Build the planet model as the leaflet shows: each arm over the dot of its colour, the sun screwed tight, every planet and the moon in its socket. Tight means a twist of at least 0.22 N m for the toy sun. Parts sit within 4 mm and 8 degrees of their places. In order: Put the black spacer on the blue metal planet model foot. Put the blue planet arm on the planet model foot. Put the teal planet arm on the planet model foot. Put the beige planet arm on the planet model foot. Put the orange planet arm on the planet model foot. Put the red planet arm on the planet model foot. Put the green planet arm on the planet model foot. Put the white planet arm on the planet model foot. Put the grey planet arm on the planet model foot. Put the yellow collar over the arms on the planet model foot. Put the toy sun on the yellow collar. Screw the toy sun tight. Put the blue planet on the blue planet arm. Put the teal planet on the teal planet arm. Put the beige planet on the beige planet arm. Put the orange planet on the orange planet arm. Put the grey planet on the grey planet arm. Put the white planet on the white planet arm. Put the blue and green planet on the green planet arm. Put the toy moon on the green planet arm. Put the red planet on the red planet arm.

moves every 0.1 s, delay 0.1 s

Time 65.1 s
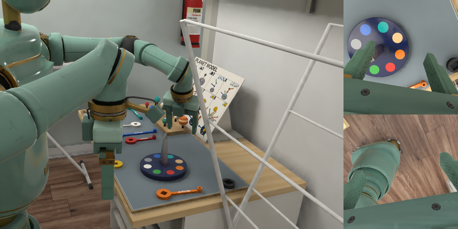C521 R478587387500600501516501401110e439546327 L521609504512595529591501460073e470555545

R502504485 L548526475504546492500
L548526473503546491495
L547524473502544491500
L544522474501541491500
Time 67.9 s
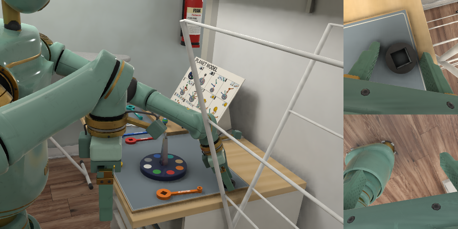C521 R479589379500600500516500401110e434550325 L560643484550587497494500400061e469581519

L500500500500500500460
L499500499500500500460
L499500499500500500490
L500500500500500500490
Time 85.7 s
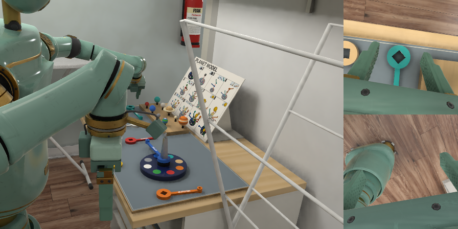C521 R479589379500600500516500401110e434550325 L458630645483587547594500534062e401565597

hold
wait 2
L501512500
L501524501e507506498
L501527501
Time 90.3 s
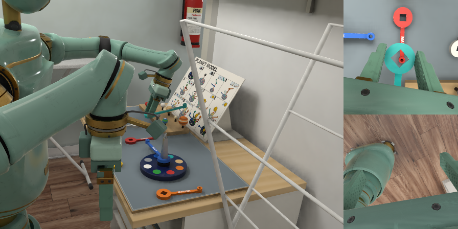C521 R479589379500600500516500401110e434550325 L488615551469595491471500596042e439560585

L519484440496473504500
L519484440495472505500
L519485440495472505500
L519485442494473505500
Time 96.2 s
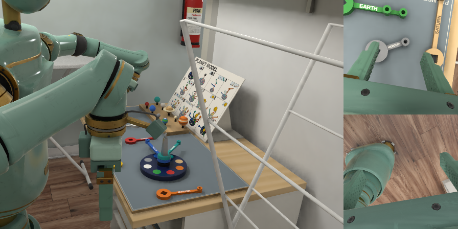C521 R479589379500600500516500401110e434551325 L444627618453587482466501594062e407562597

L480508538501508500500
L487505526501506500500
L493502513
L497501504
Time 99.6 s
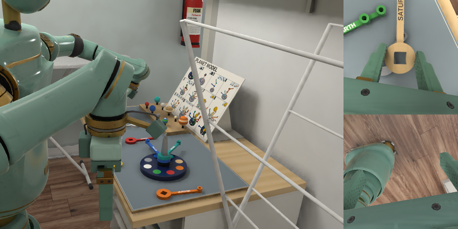C521 R479589379500600500516500401110e434550325 L448631610453587518534499594042e404563597

L528485450499537500500
L528486450499537501500
L529486450500537501500e528502494
L530486450500536500500
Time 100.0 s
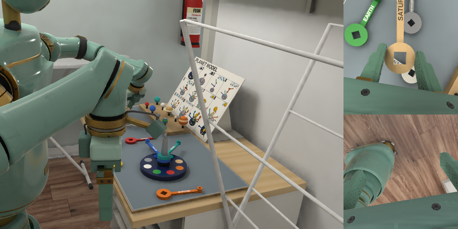C521 R479589379500600500516500401110e434550325 L461625588470587540579500561042e411564596

L530486450499536500500
L529487449499536501500
L530486448500537500500
L530485447500537499500e535500483
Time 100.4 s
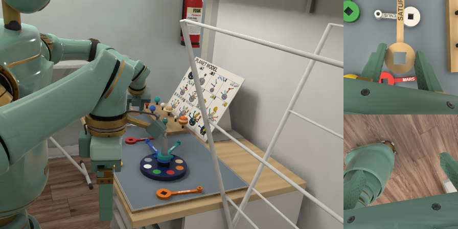C521 R479589379500600500516500401110e434550325 L474619565495586550600500510042e425565591

L530486446499536500500e535495481
L530486446499537500500e533498479
L530486446499537499500e529507478
L529486445499537499500e526515476
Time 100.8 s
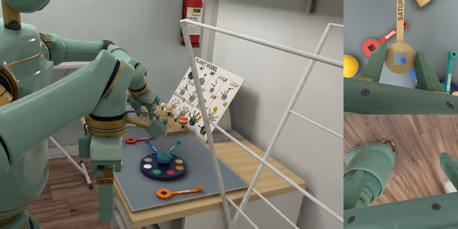C521 R479589379500600500516500401110e434550325 L487612541523586545589500455042e441565582

L529485444499537500500e524520474
L529485443499536500500e522524471
L527487446499535499500e517527471
L525489450499533499500
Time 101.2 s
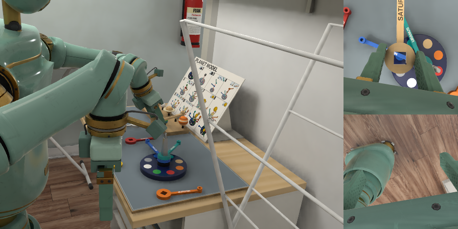C521 R479588379500600500516500401110e434551325 L500606516542587526552501414042e453572570

L517498464499523499500
L510507480499513499500
L504508493
L501504499499501500500
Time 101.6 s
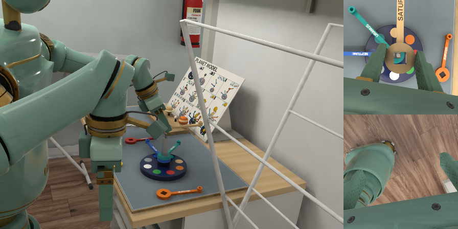C521 R479589379500600500516500401110e434550325 L506606503548587512523501403042e457581560

hold
hold
L500509502
L500519503
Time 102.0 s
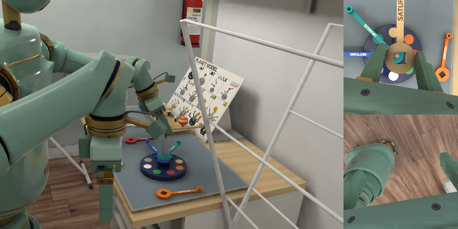C521 R479589379500600500516500401110e434550325 L507607503548587511523500403042e456583560

L500528503500499499500
L500534501
L499535500
L499531500e487521497
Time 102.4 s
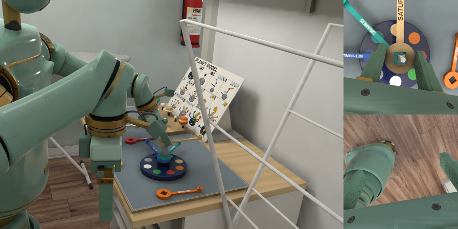C521 R479589379500600500516500401110e434550325 L507621504548587512524500403042e451591560

L499523500e490515498
L500514500e494508499
L500507500
L499502500
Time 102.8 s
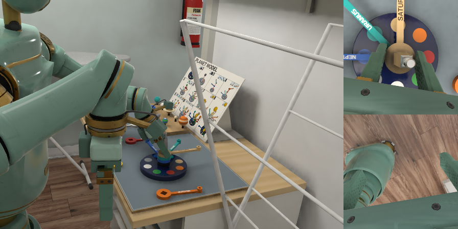C521 R479589379500600500516500401110e434551325 L507630504549587512524500403042e447598559

hold
hold
L499500500500500500514
hold
hold
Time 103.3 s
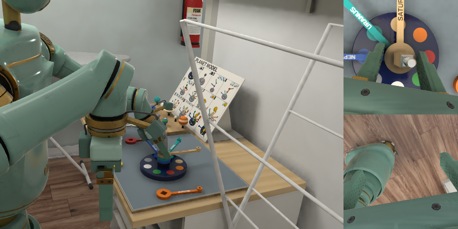C521 R479589379500600500516500401110e434551325 L507630504549587512524500403056e447598559

L500499500
hold
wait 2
Le503493503
Le509480508
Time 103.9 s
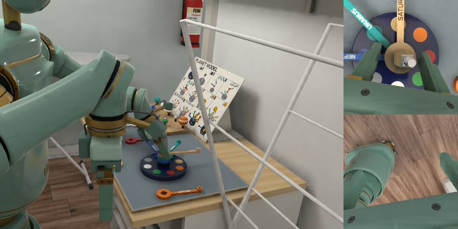C521 R479589379500600500516500401110e434551325 L507630503549587512524500403056e447598559

Le513471511
Le513468510
Le513468508
Le512467506
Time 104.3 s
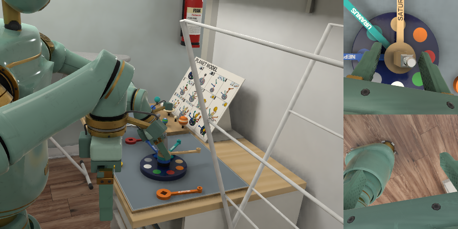C521 R479589379500600500516500401110e434550325 L507630503549586512524500403056e452588563

Le511468504
L499499501
L499500501500500501500e503492501
hold
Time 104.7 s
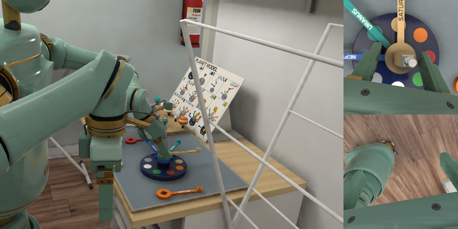C521 R479589379500600500516500401110e434550325 L507630504549586512524500403056e456576565

hold
hold
L500489500
L500478500
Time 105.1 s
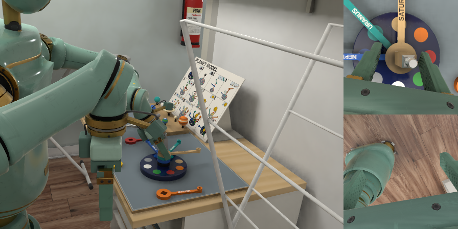C521 R479589379500600500516500401110e434551325 L507629504548587512524500403056e456575565

L500464499
L500453496500499500500
L500455484500496500500
L500466470500493500503
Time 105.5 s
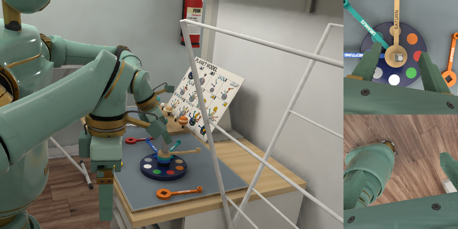C521 R479589379500600500516500401110e434551325 L507612502549586512525499403056e458566565

L500492460501491501500
L500517455501490501500
L500528453500489500500
L499531453500489499503
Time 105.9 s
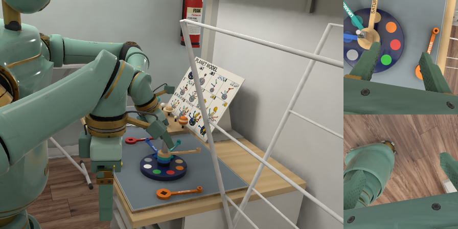C521 R479589379500600500516500401110e434551325 L507612484546587520539500408059e469559547

L498532455500490499500
L498531460500492500500
L499525474499495500500
L500520488499498499500
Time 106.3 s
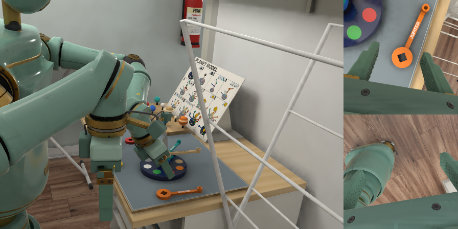C521 R479589379500600500516500401110e434551325 L507626466542587527552501414062e473565523

L499512496
hold
hold
hold
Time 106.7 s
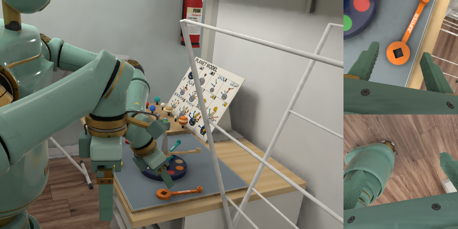C521 R479589379500600500516500401110e434551325 L507630464543586526552500415062e473569519

L502506502
L503513502500499500500
L503520502
L503523502
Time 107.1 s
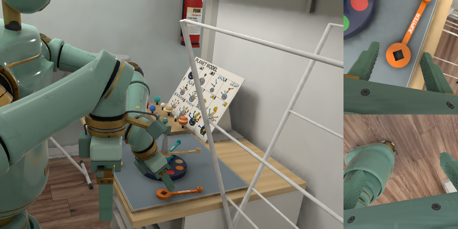C521 R479589379500600500516500401110e434551325 L508634465542586527553500415062e472571519

L502520502499500500500
L500515501
L499508500
hold
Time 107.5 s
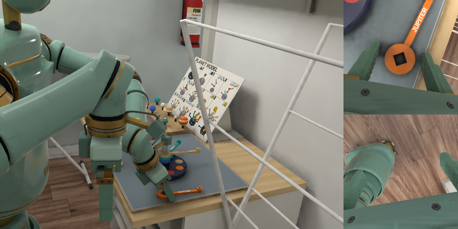C521 R479589379500600500516500401110e434551325 L508643465542587526553500415062e471576519

L500499500
hold
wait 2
L499500500500500500460
L499500500500500500460
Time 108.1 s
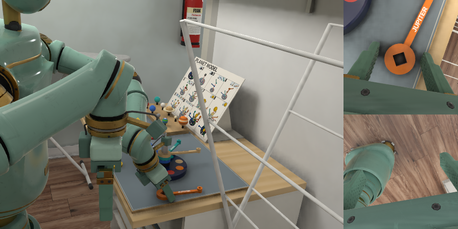C521 R479589379500600500516500401110e434551325 L509643465542587526553500415061e471577519

L500499500500500500460
L500499500500500500490
L500499500500500500490
L499500500500500500490
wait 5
L500488500
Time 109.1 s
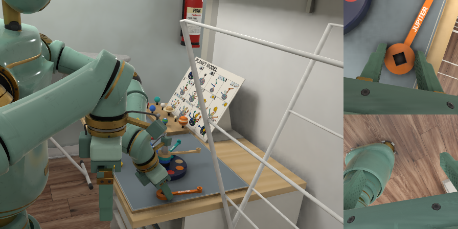C521 R479589379500600500516500401110e434551325 L508643465542587526553500415042e471577519

L500475502
L500460507501503500500
L500450513501506500500
L499449525500512501500e501473538
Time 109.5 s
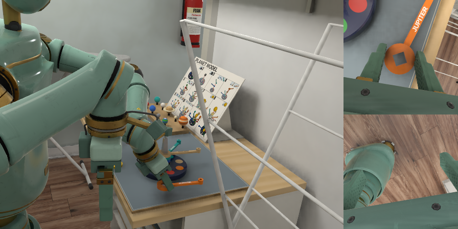C521 R479589379500600500516500401110e434551325 L509632466543587525551500414042e472570522

L499455536500517501500
L499463546500521500500
L498470551501525500500
L497475552500526500500
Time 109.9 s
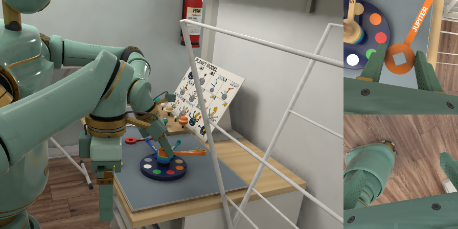C521 R479589379500600500516500401110e434551325 L508612481548587514529499404042e470561544

L498479550500524500500
L498492536500517500500
L499504520500510500500
L500506509
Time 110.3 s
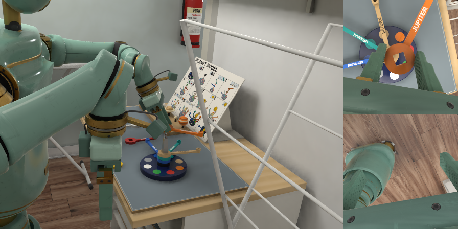C521 R479588379500600500516500401110e434551325 L507605501550587497495500400042e455563569

L500502503
hold
hold
L499508500
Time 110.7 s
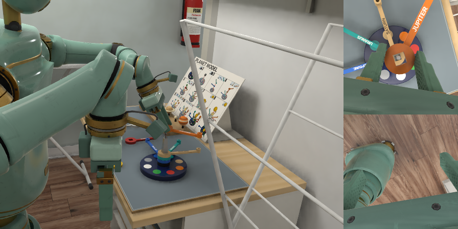C521 R479589379500600500516500401110e434551325 L507606503549587496492500400042e453564572

L500518500
L500526500500500499500
L499532499
L499531499
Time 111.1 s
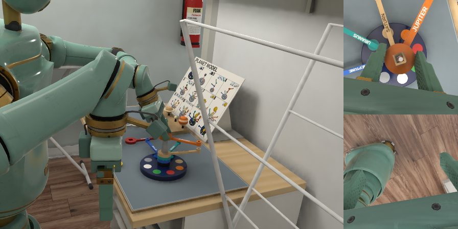C521 R479589379500600500516500401110e434551325 L507615503550587496492500400042e452569572

L499526500
L499519500
L499513500
L499506500
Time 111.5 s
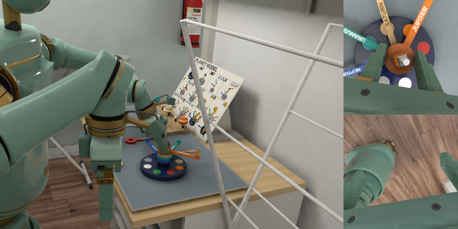C521 R479589379500600500516500401110e434551325 L507626503550587496492500400042e451576571

L499502500
hold
hold
L499499500500500500514
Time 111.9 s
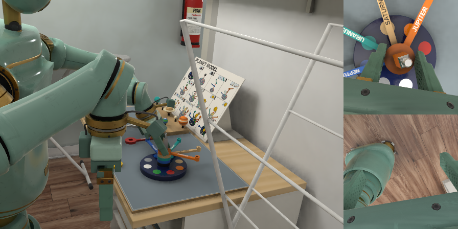C521 R479589379500600500516500401110e434551325 L507627503550586496492500400042e450577571

hold
hold
hold
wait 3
L500488500
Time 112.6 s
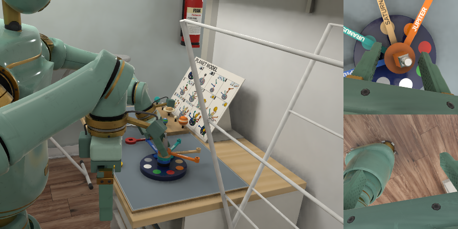C521 R479589379500600500516500401110e434551325 L507627503550586496492500400056e450577571

L500474500
L498458502500496500500
L497449506500490501500
L492462516501476501500
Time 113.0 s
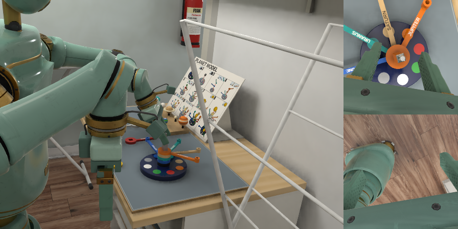C521 R479589379500600500516500401110e434551325 L507613503550586498496500400056e452571572

L486482525501462501500
L483496529501455501500
L482502530501453501503
L481505530501453500500
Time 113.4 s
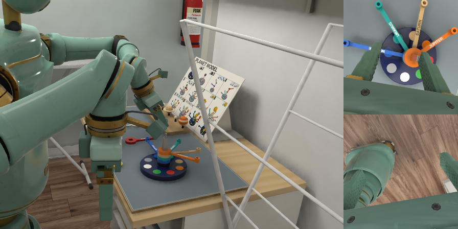C521 R479589379500600500516500401110e434551325 L501606514543587524550500413056e456557570

L480505529501452500500
L479505528501452501500
L479505527501453501500
L479505526501453501500
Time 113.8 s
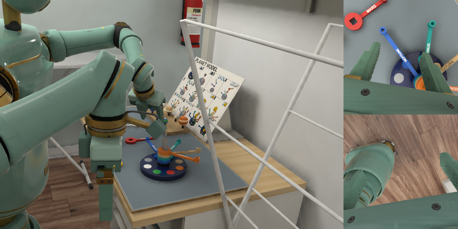C521 R479589379500600500516500401110e434551325 L492609526517587546594499467059e458545566

L478505524501453501500
L478505523501454501500
L479505522501454500503e491494509
L480505521500454500500e487498515
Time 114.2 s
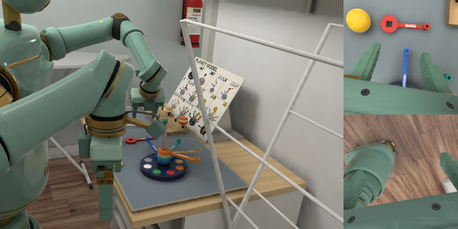C521 R479589379500600500516500401110e434551325 L483611537482587547594500535060e456537566

L480506521500453500500
L481506520500454501500
L482508518500456501500e479507522
L484523516500460500500e480521523
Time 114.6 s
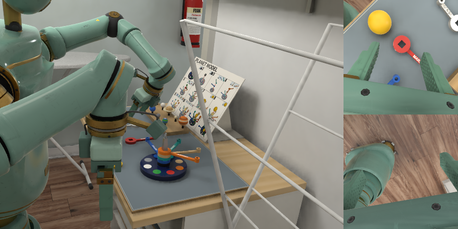C521 R479589379500600500516500401110e434551325 L475614546456587523548500588062e449536574

L487537512500467500500e482532521
L493536507500481500500e491532512
L497526503500493500500e498522504
L499514501e500511501
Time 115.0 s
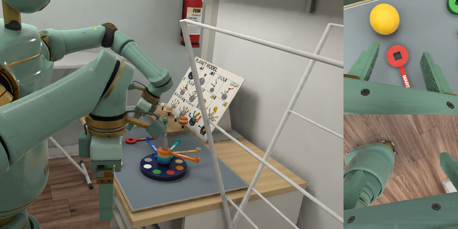C521 R479589379500600500516500401110e434550325 L470628550450587504509500600062e442548582

L499504500
hold
hold
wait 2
L500506500501500500500
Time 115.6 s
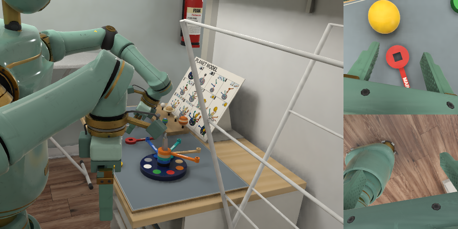C521 R479589379500600500516500401110e434551325 L470630550450587504508500600062e442551582

L500514500
L499520500
L499523500
L499521500
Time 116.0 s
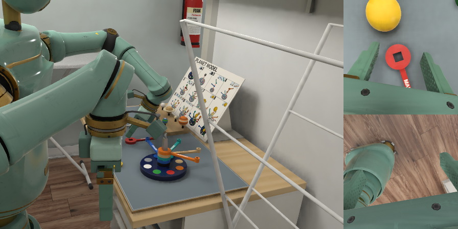C521 R479589379500600500516500401110e434551325 L470636550450586504508500600062e444554581

L499515500
L500507500
hold
hold
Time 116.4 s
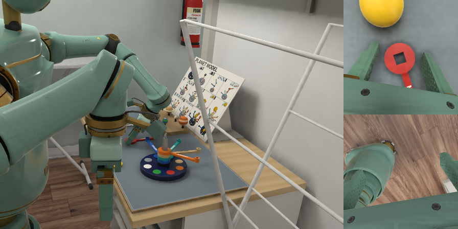C521 R479589379500600500516500401110e434551325 L470643550450586505508500600062e445558580

hold
hold
L499500500500500500460
L499500500500500500460
L500500500500500500460
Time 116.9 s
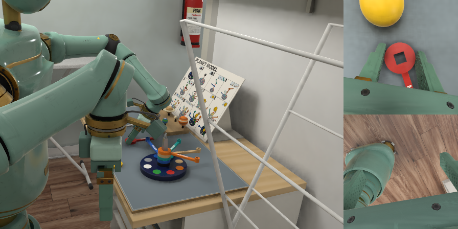C521 R479589379500600500516500401110e434551325 L470643550450587505508499600042e445558581

L500500500500500500490
L500500500500500500490
L499500500500500500490
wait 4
L500488499
L502475497499503500500
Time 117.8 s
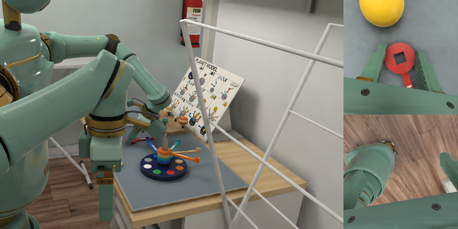C521 R479589379500600500516500401110e434551325 L470642550450586505508499600042e445558580

L509465488499513500500
L517461477500524500500
L526462466500534501500
L531465461500540501500
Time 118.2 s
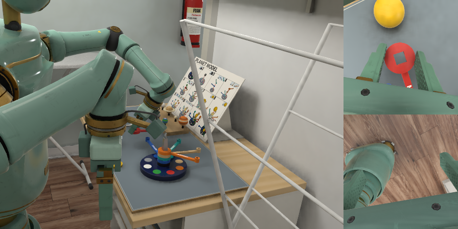C521 R479588379500600500516500401110e434551325 L475627543454587517534500594042e448550577

L532467459500542500500
L533467458500543499500
L534467457500543499500
L534467457500542500500
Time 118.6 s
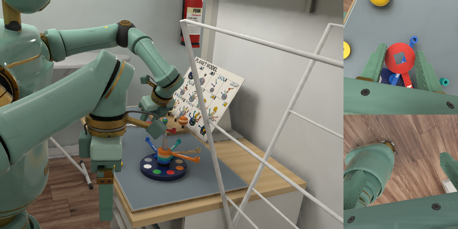C521 R479589379500600500516500401110e434551325 L490612525473587542584500554042e463542558

L534472457500542500500
L532481459499539499500e512507471
L521499473499526499500e508516484
L509514488500512499500e505519493
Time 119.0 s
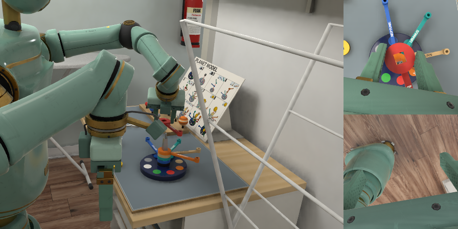C521 R479589379500600500516500401110e434551325 L504602506501587550600501497042e469540542

L503513497e502514499
L500505500
hold
hold
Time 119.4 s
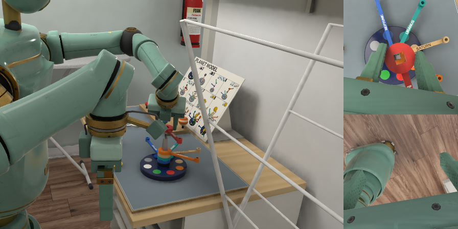C521 R479589379500600500516500401110e434550325 L506606504504586550600500491042e471545540

hold
hold
hold
L500499501
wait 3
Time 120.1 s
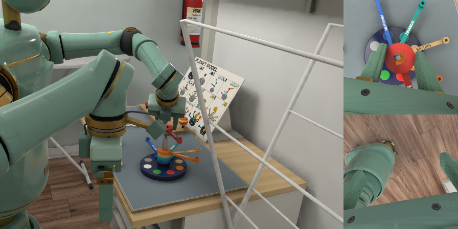C521 R479589379500600500516500401110e434550325 L506606505504586550600500491042e471546540

L499506500500501500500
L498514500
L498524500499501500500
L499530499
